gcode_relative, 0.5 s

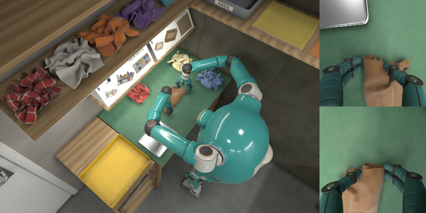R 460 -269 17, 0 1 -100, -98 -22 0, 51, tips 0 -35 145, 12 33 147, -12 34 146. L 458 -34 18, 0 -1 -100, 99 -15 0, 49, tips 0 33 145, 12 -33 146, -12 -33 146. Base. Camera 11 637 1422, 30 -41 -86, -79 -61 1

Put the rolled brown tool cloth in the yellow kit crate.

T1 G91 G1 X0.0 Y0.5 Z-1.6 A0.0 B0.0 C0.0 S39.9
T1 M100 (thumb) 0.0 2.9 -0.1
T1 M100 (index) 0.0 -2.2 0.0
T1 M100 (middle) 0.0 -1.8 0.0
T2 G91 G1 X0.0 Y0.0 Z0.0 A0.0 B0.0 C0.0 S44.5
T2 M100 (thumb) 0.0 -3.4 0.1
T2 M100 (index) 0.0 3.4 0.1
T2 M100 (middle) 0.0 2.9 0.1
